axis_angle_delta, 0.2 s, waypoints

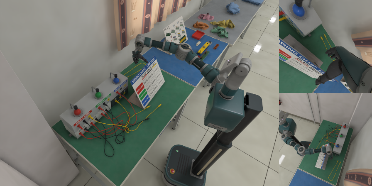R 663 -327 294, -52 -14 -84, 85 -16 -50, 96, tips 16 -11 123, 21 103 125, 4 100 126, -13 98 124, -29 96 106. Base. Camera 308 776 1249, 20 -62 -76, -93 -35 5

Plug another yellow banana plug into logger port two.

position: -0.4 0.2 -0.6; rotation: 0.21 0.21 -0.95 0.4; gripper: 8.9; thumb: -0.1 0.6 0.1; index: 0.0 -1.0 0.1; middle: 0.0 -0.3 -0.1; ring: 0.0 0.0 -0.2; little: 0.1 -0.1 0.0
base: 0.0 0.0 0.0
